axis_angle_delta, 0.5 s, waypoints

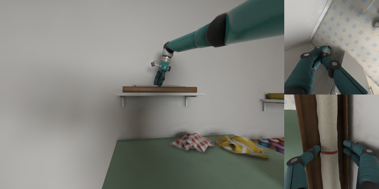R 559 -564 1183, 32 7 -95, 77 -60 22, 60, tips 0 -39 145, 12 38 146, -12 39 146. L 485 249 950, 35 1 -94, -94 0 -35, 0, tips 0 -29 139, 12 -18 151, -12 -17 151. Base. Head -43 0. Camera 174 -61 1118, 73 -68 0, -68 -73 0

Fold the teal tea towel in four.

right position: -0.8 0.6 3.1; rotation: -0.63 -0.78 0.00 5.0; gripper: 6.0; thumb: 0.0 0.0 0.0; index: 0.0 0.0 0.0; middle: 0.0 0.0 0.0
left position: 0.0 0.0 0.0; thumb: 0.0 -0.4 -0.3; index: 0.0 0.3 0.0; middle: 0.0 0.3 -0.1
